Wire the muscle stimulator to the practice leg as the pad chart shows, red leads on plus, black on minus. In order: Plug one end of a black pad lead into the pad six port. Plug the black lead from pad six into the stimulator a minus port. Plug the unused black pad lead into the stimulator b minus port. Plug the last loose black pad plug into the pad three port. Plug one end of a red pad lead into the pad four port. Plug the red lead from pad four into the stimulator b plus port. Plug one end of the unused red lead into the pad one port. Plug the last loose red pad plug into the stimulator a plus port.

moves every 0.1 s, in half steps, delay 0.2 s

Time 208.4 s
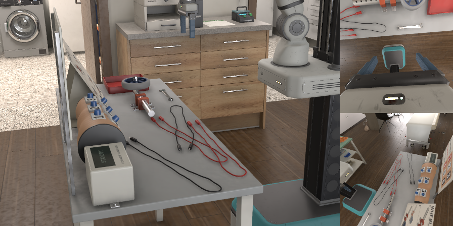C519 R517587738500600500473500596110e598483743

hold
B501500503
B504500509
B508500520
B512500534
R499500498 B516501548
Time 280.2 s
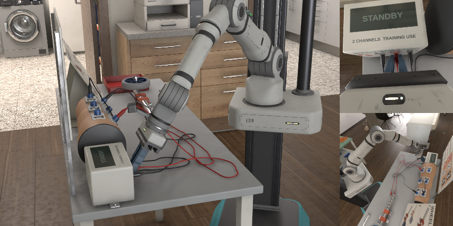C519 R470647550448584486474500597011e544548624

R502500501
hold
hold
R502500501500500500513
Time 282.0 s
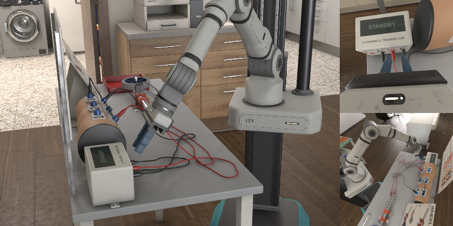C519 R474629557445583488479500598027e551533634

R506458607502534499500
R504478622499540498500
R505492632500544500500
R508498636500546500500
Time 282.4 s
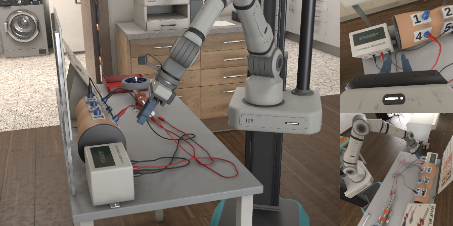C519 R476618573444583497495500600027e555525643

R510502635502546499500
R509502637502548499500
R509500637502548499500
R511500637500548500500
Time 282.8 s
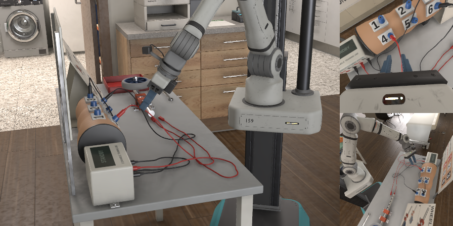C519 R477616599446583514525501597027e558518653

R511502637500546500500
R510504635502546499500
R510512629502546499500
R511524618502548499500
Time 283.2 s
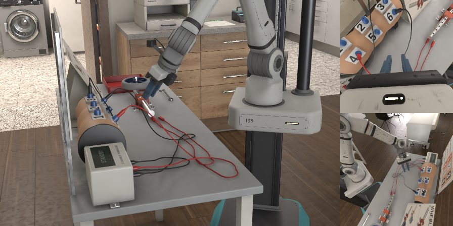C519 R480616627453583530555501584027e560513663

R511548603500548500500
R509570585500546500500
R508592567502544499500
R507598550502540499500
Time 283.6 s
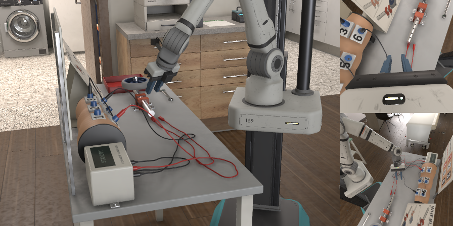C519 R482621651465583544578501562027e558512669

R505592538500534500500
R505572530500528500500
R503542518500516500500
hold
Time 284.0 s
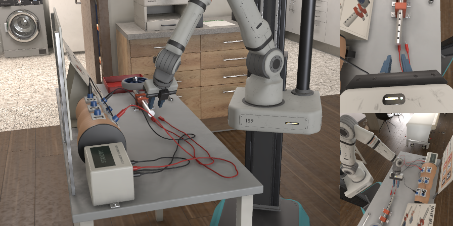C519 R484640662479583552593500538027e546519664

hold
hold
hold
R497508509500498500500
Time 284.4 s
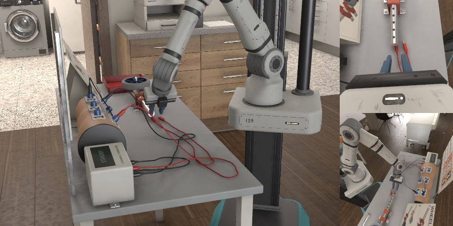C519 R484645664483583553595500531027e541522663

R494518521500494500500
R492530534500492500500
R489536539498492501500
R489538539
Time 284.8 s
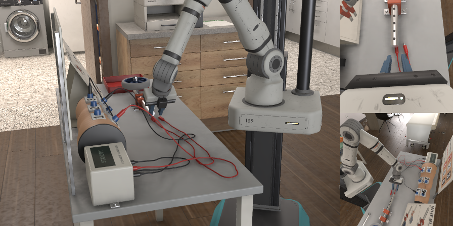C519 R483647667481583553594500533027e540522663

R490534528500498500500
R495522518
R497512509
hold
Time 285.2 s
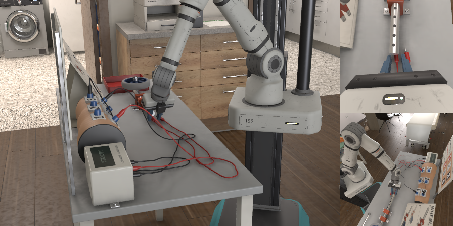C519 R481655673480583552593500536027e535525665

hold
hold
R499502502500500500473
hold
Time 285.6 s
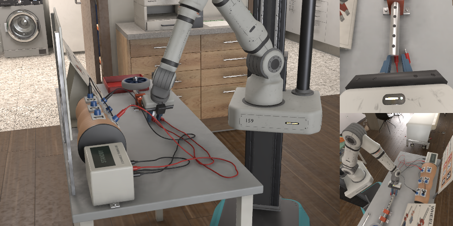C519 R481655674480583552593500536027e534525665

hold
hold
hold
hold
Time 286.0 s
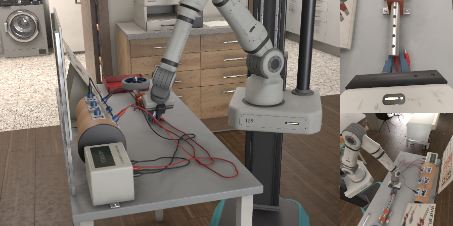C519 R481655674480583552593499536017e534525665

hold
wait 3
R503498491
R508492479
R514478462498500501500
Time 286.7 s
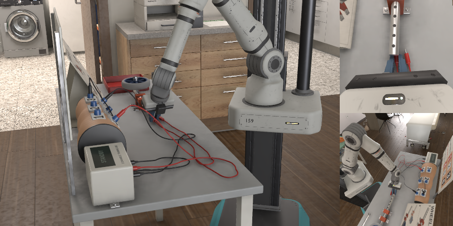C519 R481655674480583552593499536011e534525665

R516464455494502502500
R513446454485506500500
R509430453475510501500
R502414460459516502500
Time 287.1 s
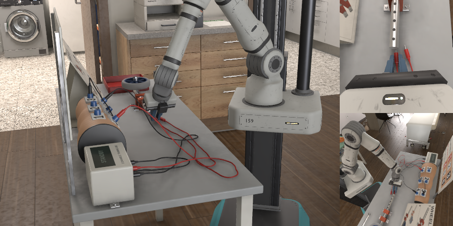C519 R484650667480584550594501535011e541522664

R495406464449520503500
R487402464443524505500
R481404458440524504500
R470416444439524504500
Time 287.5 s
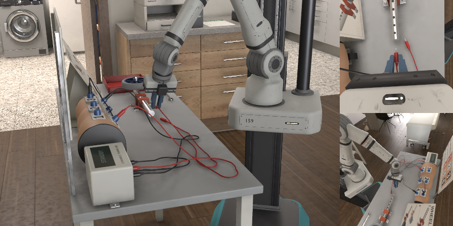C519 R484633658482595526597512522011e555512676

R459428429439524504500
R447444408439526504500
R436454392439526504500
R428462386437524507500
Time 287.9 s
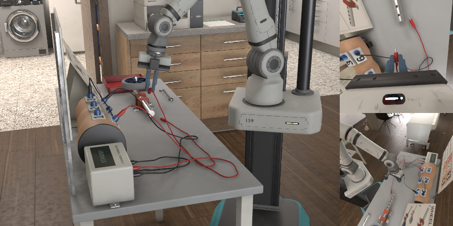C519 R478618648481598494598519501011e561509682

R424464383437524507500
R424462383437524507500
R426462382439524504500
R428466388441524505500
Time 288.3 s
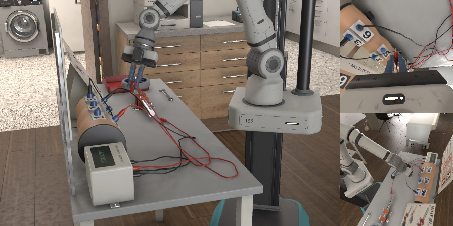C519 R464610627473587458595518476011e555511680

R433474397447522504500
R443488415457516505500
R454502431470510503500
R468516451484506501500
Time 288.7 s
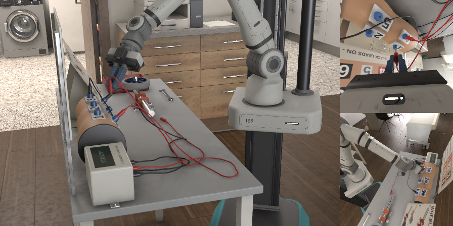C519 R450603605461564434589508455011e546516675

R482522468
R493516483498502501500
hold
hold
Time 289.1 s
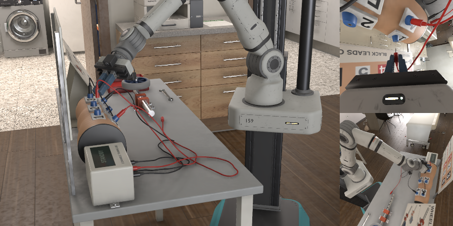C519 R442605594457554428587502450011e538521669

hold
hold
R500512500498498501500
R500524500496498501500
R498526501496500501500
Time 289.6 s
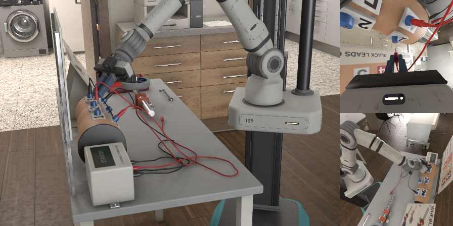C519 R442606593456554428586502449011e538522669

R500522500
R500522500
R499526498
R498534499
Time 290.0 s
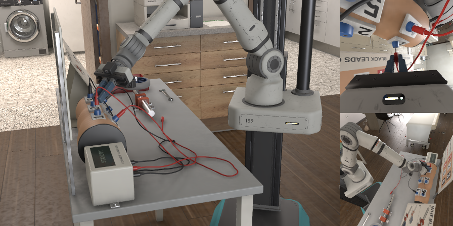C519 R442610594456552427586502450011e536524668

R497536497
R498532499
hold
hold
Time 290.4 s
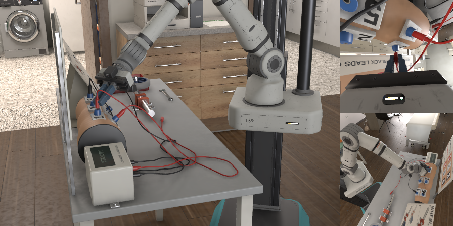C519 R442613594456550426587502450011e534525667

hold
R498510501
R500500500
R501496502
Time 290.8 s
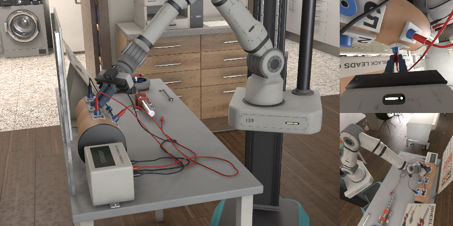C519 R442614593456550425587502450011e533525667

hold
R501496502
hold
hold
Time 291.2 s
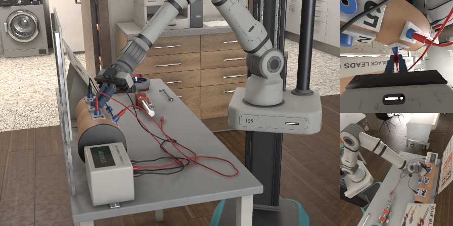C519 R442614593456552427586502450011e534525667

R501496502500500500513
hold
hold
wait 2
R500502500
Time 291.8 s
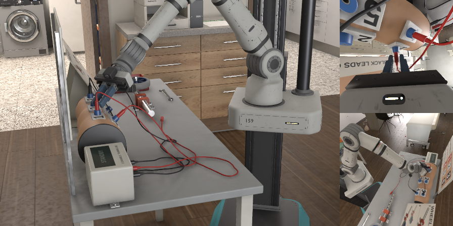C519 R442613593456552427586502450024e534525667

R505496509
R513488523502498499500
R526482544510496497500
R541482565520494492503
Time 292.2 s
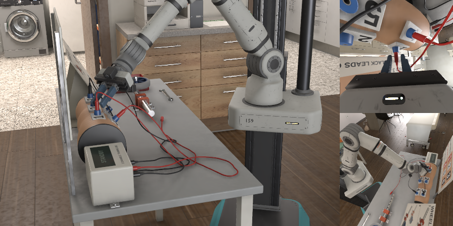C519 R442613594456552427586502450024e534524668

R549484577532492488500
R555490584540488486500
R557496589545486484500
R560498599550486480500
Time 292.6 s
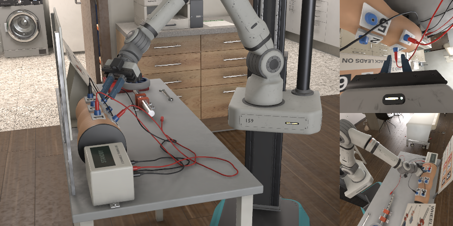C519 R449610605462562432589504454027e542518674

R564496608556486479500
R567496617562484477500
R568494621564484476500
R568496621564482476500
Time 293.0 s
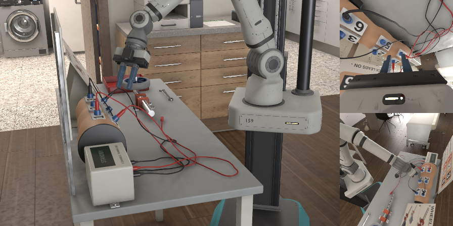C519 R462608624476585453593506464027e552513679

R567500616562482477500
R558522601559482476500
R549546585558482476500
R536580564555480475500
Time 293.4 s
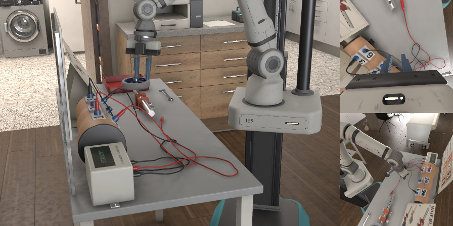C519 R475607647495599490598503478027e558510682

R527604546553478473500
R519620536549480475500
R515620529545480476500
R514602525538484480500
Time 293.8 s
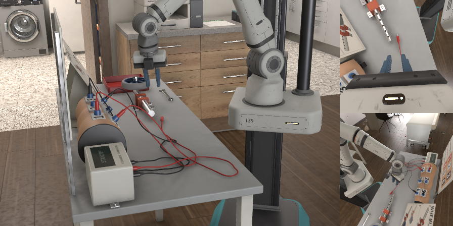C519 R484621661510596527599492491027e549514676

R510582518529486485500
R505548511519492492500
R504520505
hold
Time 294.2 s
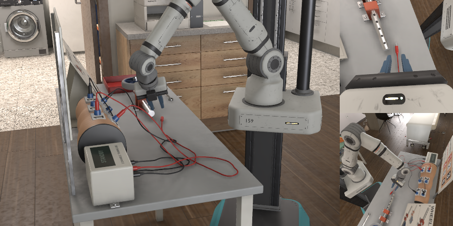C519 R486642667518583553598479499027e533526665

hold
hold
R503504503499500504493
R506510506500500513500
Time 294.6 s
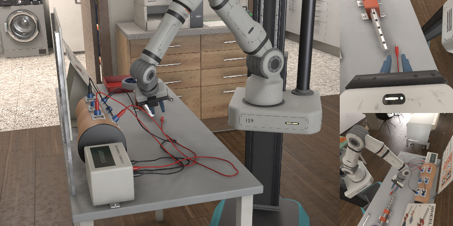C519 R487645667519581556598478500027e531528663

R510518514501500523500
R512524517501500529500
R513528521499500525500
R511530522498500520500
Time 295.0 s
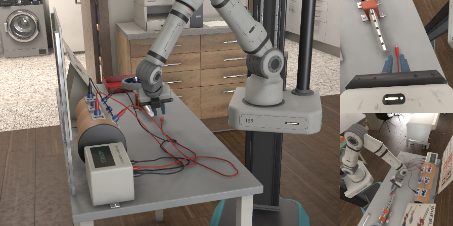C519 R488647669510582556599488499020e533527663

R505530522
R500526521
R498518515
R499510511
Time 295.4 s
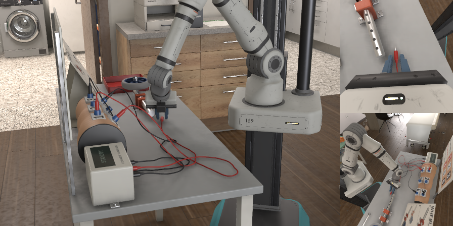C519 R490654674501583556600500499020e534526664

hold
R501502502
hold
R500502500500500500480
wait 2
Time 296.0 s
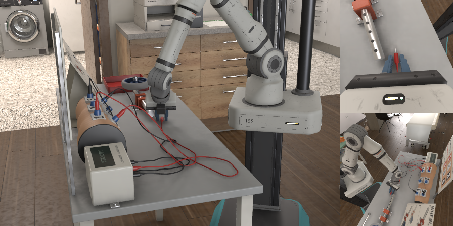C519 R490655675501583556600500499020e533527664

hold
hold
hold
hold
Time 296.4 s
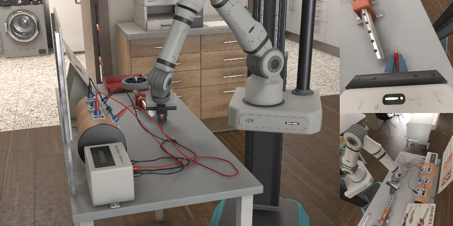C519 R490655675501583556600499499011e533527664

hold
R499486490
R499468477500496500500
R499440463500490500500
R499420456500484500500
R498402453500476500500
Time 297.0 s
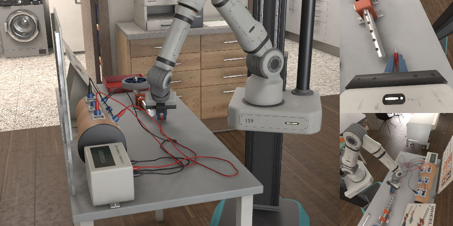C519 R490652673500583556600499500011e535525664

R499390450500468500500
R497390442500462500500
R498398432500460500500
R497424415502458499500
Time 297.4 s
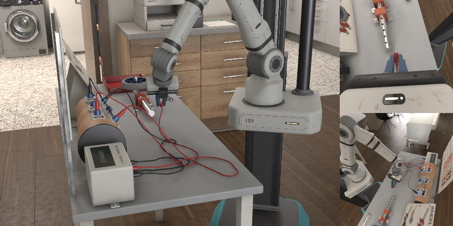C519 R489634664491583555599500516011e548517666

R498448398502456499500
R497474380500454500500
R497490367498454501500
R500500362498454501500
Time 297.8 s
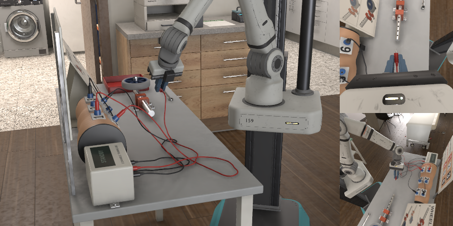C519 R488617644474583549588499548011e559513665

R499502360500454500500
R499500360500454500500
R499500360498454501500
R501502360498454501500
